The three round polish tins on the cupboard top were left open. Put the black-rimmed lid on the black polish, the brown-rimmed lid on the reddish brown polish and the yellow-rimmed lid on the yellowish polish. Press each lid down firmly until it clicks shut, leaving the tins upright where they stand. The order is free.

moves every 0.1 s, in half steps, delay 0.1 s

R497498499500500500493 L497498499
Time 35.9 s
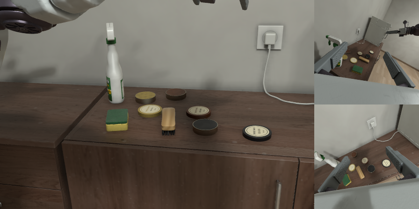C524 R538537472532552579590507458104e523498354 L418537507598511516517490402104e299564482

R502514499498502501500
R512538501493504503500
R522568505489508505500
R534594511487510506500
R536610512485510507500 L499500498
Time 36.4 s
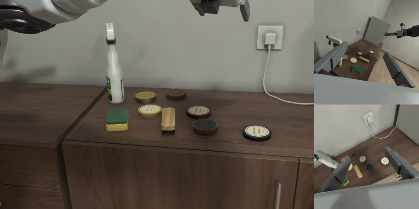C524 R542550473534558574588507454097e526500359 L418537507598511516517490402104e299564482

R538614511485512507500
R539614508484512508500
R537612509483512506500
R537612509483512506500
R537614509484512508500
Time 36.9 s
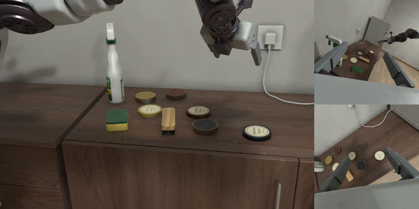C524 R552579477537570562583505444097e533510373 L418537507598511516517490402104e299564482

R537614509484512508500
R537614509484512508500
R538610511485512505500
R538610511485512507500
R535596510487510506500
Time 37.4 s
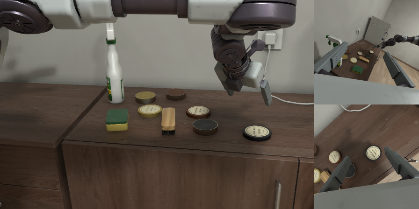C524 R562608480537580547577502436097e537525388 L418537507598511516517490402104e299564482

R530576508487510506500
R518546505
R505518502496504500500
hold
hold
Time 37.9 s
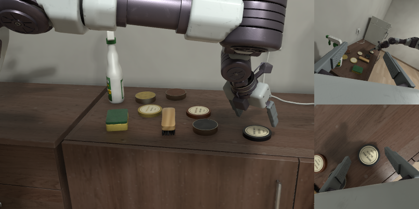C524 R567619481537584540574500432097e536532395 L418537507598511516517490402104e299564482

hold
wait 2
R497496499
R497494499
hold
hold
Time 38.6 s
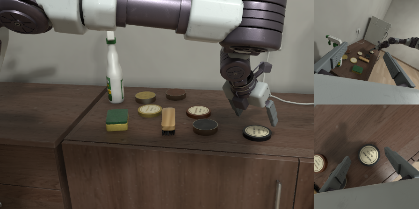C524 R566619481538584540573500432097e536532395 L418537507598511516517490402104e299564482

hold
R503514501
R506532504
R507552506
R508554507
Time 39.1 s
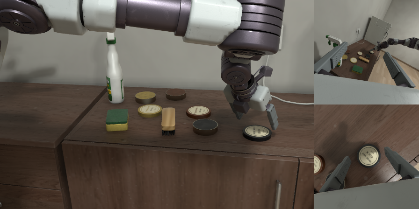C524 R567623482537584540573500432097e536534397 L418537507598511516517490402104e299564482

R504540505
R500520500
R499504498
hold
R497498499501500502500
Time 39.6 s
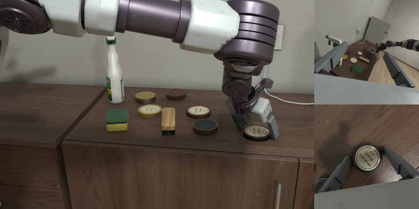C524 R569631483538584540573500432097e535539399 L418537507598511516517490402104e299564482

hold
R499498498500500500469
hold
hold
hold
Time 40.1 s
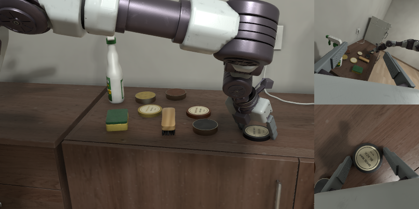C524 R569631483537584540574500432081e535539399 L418537507598511516517490402104e299564482

hold
hold
hold
hold
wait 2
R496478500
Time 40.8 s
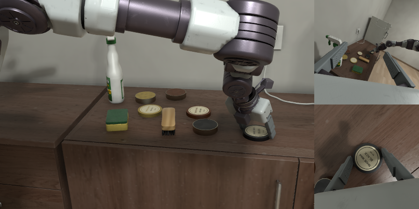C524 R569631483537584540573500432079e535539399 L418537507598511516517490402104e299564482

R491458504500498500500
R471444522500494500500
R447448542500492500500e502490523
R427464560500492500500
R422482565500492500500
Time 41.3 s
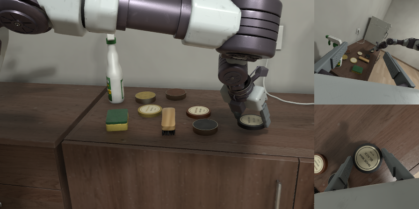C524 R562621489535584542576500435079e536536402 L418537507598511516517490402104e299564482

R432494553500492500500
R450496539500492500500
R473496519
hold
L497498497
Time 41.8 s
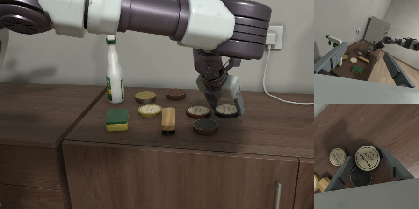C524 R549620499533584543580500439079e534540409 L418537507598511516517490402104e299564482

hold
R497498499
hold
hold
hold
R497498497
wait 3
R482502495498500505500
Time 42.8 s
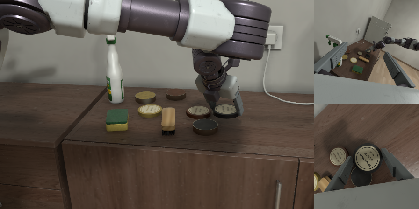C524 R549620499533584544580500439079e534540409 L418537507598511516517490402104e299564482

R466506487495500513500
R442512480494500516500
R432516476495500518500
R440520479495500518500
R458518486493500519500
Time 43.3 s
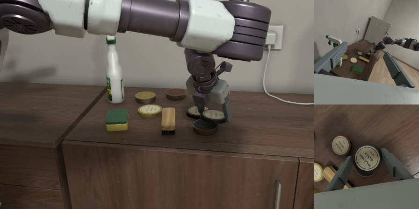C524 R537624495522589540579508439079e534540409 L418537507598511516517490402104e299564482

R472512491
R480506494
R484502494
R489500496
R491502495501500497500
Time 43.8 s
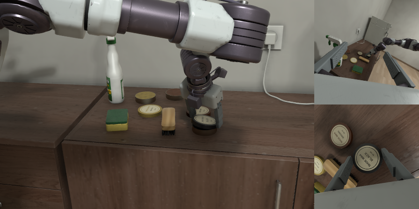C524 R532626493517591538578511439079e534541409 L418537507598511516517490402104e299564482

R492502497503500492500
R494504496504500485500
R497502497506500480500
R496502500508498479500
R497502499507500481500
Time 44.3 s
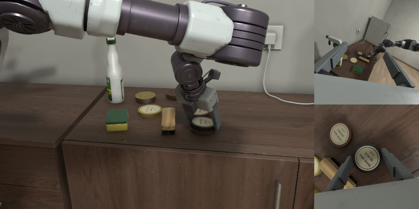C524 R531627493528586542580503439079e534543409 L418537507598511516517490402104e299564482

R498510496505500487500
R499516498
R499520498
R498526496
R499526498
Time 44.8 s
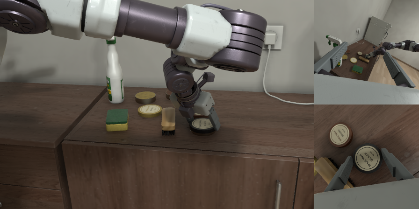C524 R531628493534582545579500439079e533545408 L417537507598510516517490402104e299564482

hold
hold
R498526496
hold
R498520496
R498510496
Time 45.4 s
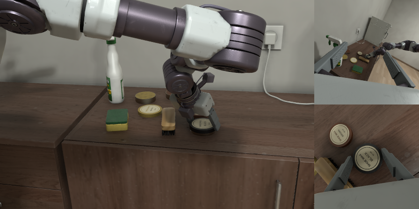C524 R531628493535582545579500439079e533545408 L417537507598510516517490402104e299564482

R498502496
R497498497
R497498497499500503518
hold
R499496498
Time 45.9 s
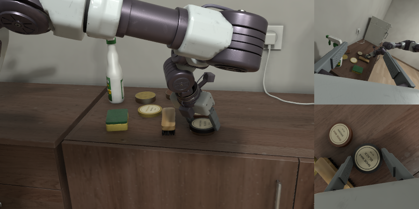C524 R531629493533584544580500439083e533545408 L418537507598511516517490402104e299564482

hold
hold
hold
hold
hold
R498478501
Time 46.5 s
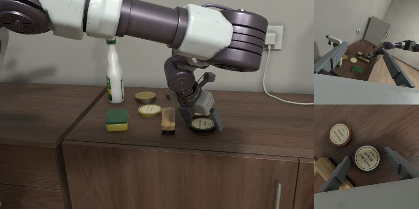C524 R531628493533584544580501439097e533544408 L418537507598511516517490402104e299564482

R498458510499496498500
R496444539501490497500
R492450574504486498500
R491468601504482498500
R492490607505480496500
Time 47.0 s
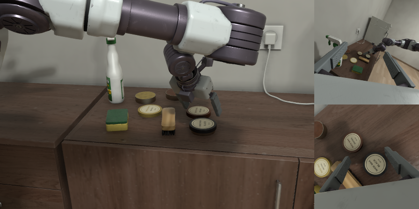C524 R531619503531583547584500445097e533543412 L418537507598511516517490402104e299564482

R493504589505480496500
R493510561505484497500
R496506530504490498500
hold
hold
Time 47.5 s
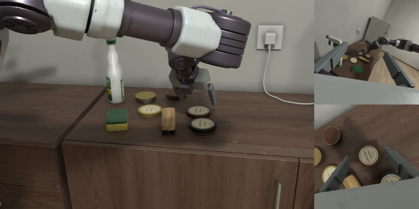C524 R529620520525581553590500457097e529547423 L418537507598511516517490402104e299564482

hold
hold
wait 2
R498498496
hold
hold
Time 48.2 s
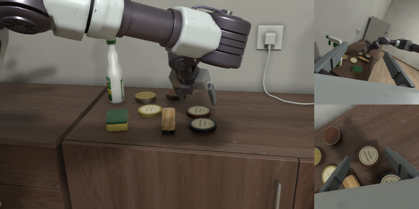C524 R529620520526581553590500457097e529547423 L418537507598511516517490402104e299564482

R499498498
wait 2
R502512504
R504528509
R505544511
R503548512e486520517
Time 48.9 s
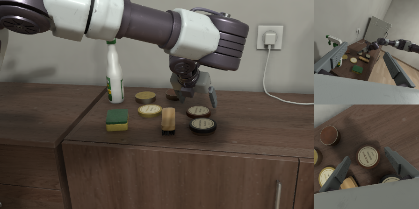C524 R530624521526581553590500457097e528549424 L418537507598511516517490402104e299564482

R501536506e491512513
R499516503
R499504498
hold
hold
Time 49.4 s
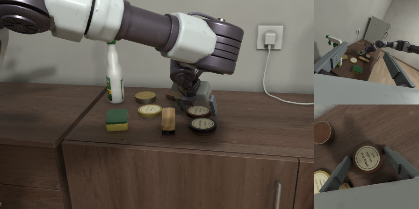C524 R531631522526581553590500457097e527551426 L418537507598511516517490402104e299564482

R499500498500500500469
hold
hold
R497498499
R497496499
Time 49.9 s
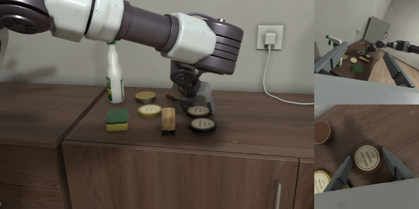C524 R531631522526581553590500457081e527551426 L418537507598511516517490402104e299564482

hold
hold
hold
hold
hold
R498474501500496500500
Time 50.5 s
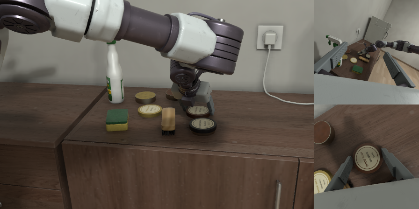C524 R531631522526581553590500457080e527551426 L418537507598511516517490402104e299564482

R495452509500494500500
R484440542500490500500
R472452572500486500500
R470470582500484500500
R474486567500486500500
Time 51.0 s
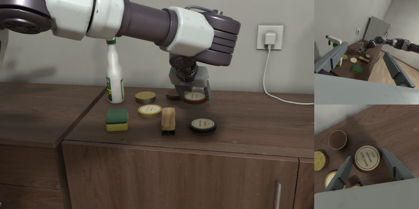C524 R527620534520581555594500466080e524548434 L418537507598511516517490402104e299564482

R484494538
R494496511502496499500
hold
hold
hold
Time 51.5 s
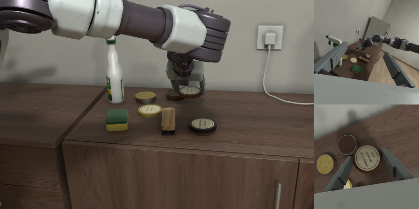C524 R525620539518580557595500469080e522548438 L418537507598511516517490402104e299564482

R492500510503500501500
R485502525506500504500
R474506545511500504500
R469508561511500506500
R463510568511500506500
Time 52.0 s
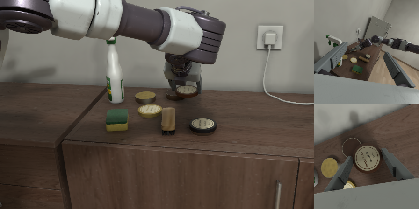C524 R521622547515578561595505470080e518551443 L418537507598511516517490402104e299564482

R464510565511500506500
R472512548513502505500
R480512533516500506500
R489510518513500505500
R491504513
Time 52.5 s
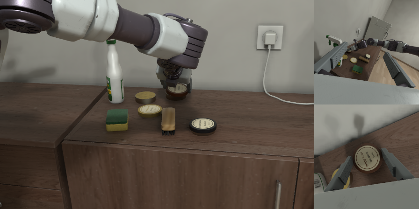C524 R515625559512572569595513470080e512556449 L418537507598511516517490402104e299564482

R492500510
R494500507
R495502504497500497500
R496504502491500495500
R496504502486500493500
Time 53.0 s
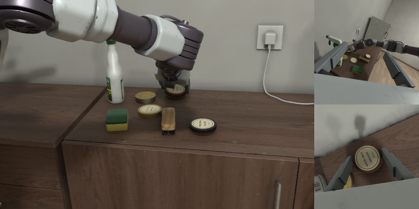C524 R514626561512572568595512470080e510556451 L418537507598511516517490402104e299564482

R498504501481500491500
R497506499480500490500
R497504499482500490500
R498512496489502494500
R498518496
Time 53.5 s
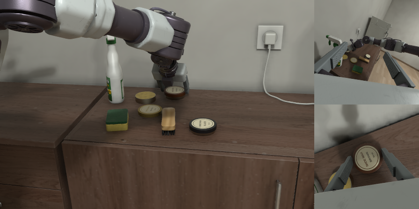C524 R513628562518580557595500469080e502552461 L418537507598511516517490402104e299564482

R500526496
R500536496
R500536496
hold
hold
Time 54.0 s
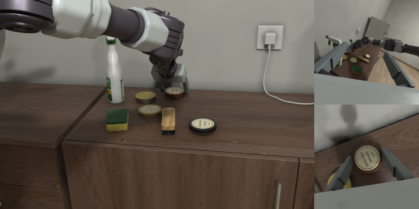C524 R513628562519579558595500469080e501553461 L417537506598510516517490402104e299564482

hold
hold
R499518494
R499506494
R497502495
R497498495498498501517
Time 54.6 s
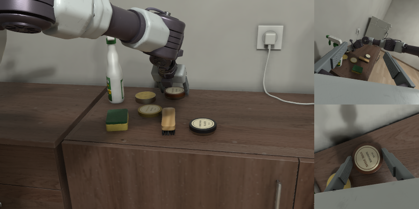C524 R513629562519580557595500469080e502553461 L418537508598511516517490402104e299564482

hold
R498496496500500500500
hold
hold
hold
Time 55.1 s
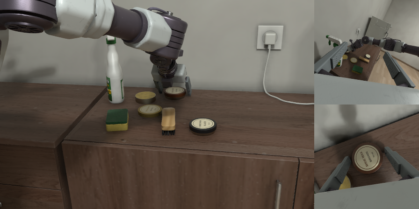C524 R513629562518581556595500469097e502553461 L418537507598511516517490402104e299564482

hold
hold
R497474493
R491452484500498500500
R474440457500490500500
R453452427498480501500
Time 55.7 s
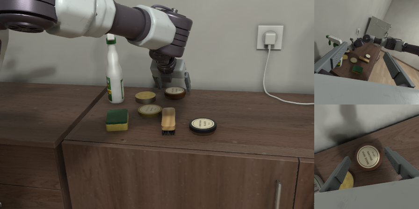C524 R511622559517580557596500471097e508550457 L418537507598511516517490402104e299564482

R440472404498472501500
R433486399496466502500
R430500396496466500500
R432504399496466502500
R441510415496468502500
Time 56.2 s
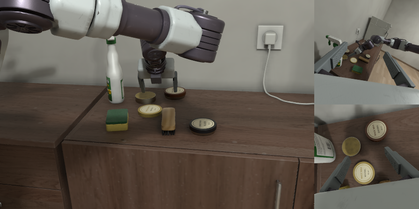C524 R496618535502581558600499497097e522549438 L418537507598511516517490402104e299564482

R457514436496472502500
R475510465498482501500
R489506485
hold
hold
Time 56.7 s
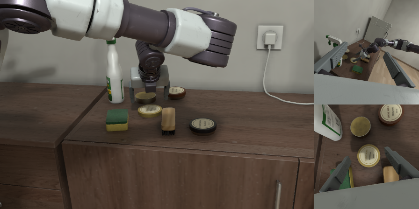C524 R490620526494582557599500510097e525550433 L418537507598511516517490402104e299564482

hold
R499512503
R499528507
R498546510
R498550510
R498536505
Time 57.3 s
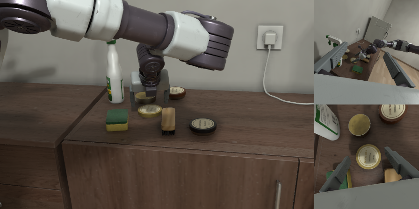C524 R490627528494582556599500511097e522554434 L418537507598511516517490402104e299564482

R500520500
hold
R497502499
R497500499
R499500498500500500469
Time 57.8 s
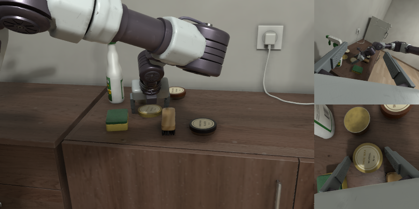C524 R490631529494582557599500511097e521555434 L418537507598511516517490402104e299564482

hold
hold
hold
hold
hold
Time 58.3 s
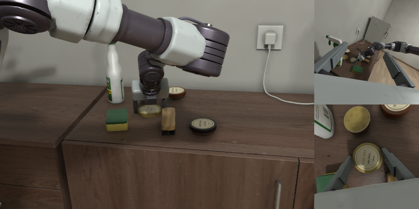C524 R490631529494582556599500511080e522555434 L418537507598511516517490402104e299564482

hold
hold
hold
hold
R497484499
R498468501
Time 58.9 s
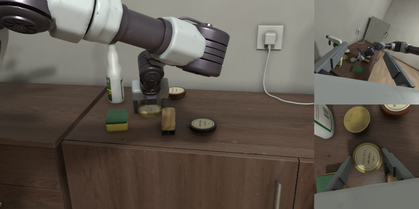C524 R490630529494582556599500511080e522555434 L418537507598511516517490402104e299564482

R496448511
R493442519
R490456527
R491480528
R495496518500498500500
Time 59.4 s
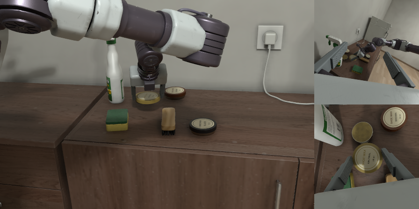C524 R488620533494582557599500511080e522551437 L418537507598511516517490402104e299564482

R498498505
R499496498
hold
hold
hold
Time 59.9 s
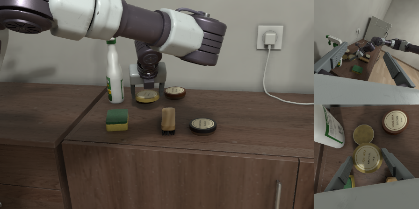C524 R488620535493582557599500511080e521551439 L418537507598511516517490402104e299564482

R497502521506500499500
R495506546513500500500
R491514572516500501500
R488516585519500502500
R490518573521502502500
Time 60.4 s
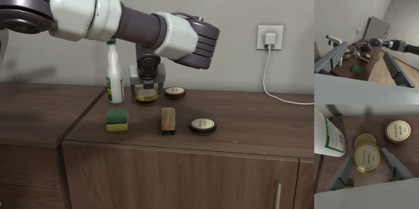C524 R487623548492577564599500512080e515555445 L418537507598511516517490402104e299564482

R495516546521502502500
R497510523
R498504514
R498500510
R497502508
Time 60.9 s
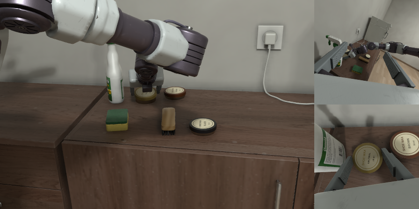C524 R486625555492570570599500511080e512559446 L418537507598511516517490402104e299564482

R498504505497500499500
R499504503493500499500
R499504503486500498500
R499506503479500498500
R498504501477500497500
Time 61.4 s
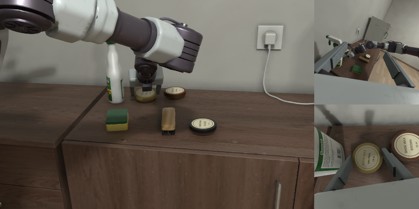C524 R486627557493575566599500511080e509558450 L418537507598511516517490402104e299564482

R499506498479500498500
R499512498486500498500
R499520498
R500528496
R500534496
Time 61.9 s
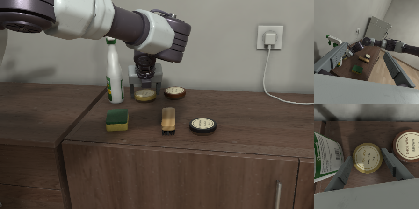C524 R486628557494582557599500511080e504554458 L418537507598510516517490402104e299564482

R500536496
hold
hold
hold
hold
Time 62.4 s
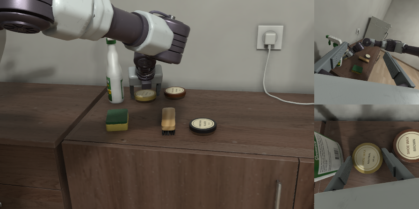C524 R486629558494581558599500511080e504555458 L418537507598510516517490402104e299564482

R500518496
R500506496
R500502496
R500500496498500501517
R500498496
hold
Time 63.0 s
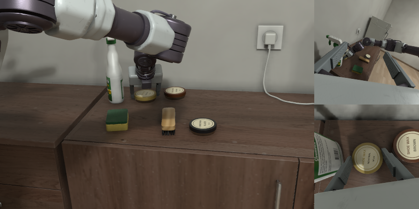C524 R486629557493583556599500511083e504554458 L418537508598511516517490402104e299564482

hold
hold
hold
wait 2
R498480496
R499460494
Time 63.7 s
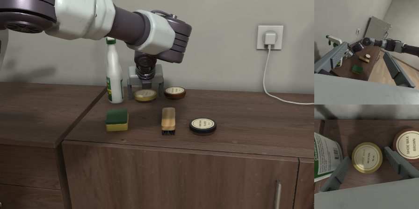C524 R486629557493583556599500511097e505554458 L418537507598511516517490402104e299564482

R501434482
R499420465
R500416447
R500422434
R501430425
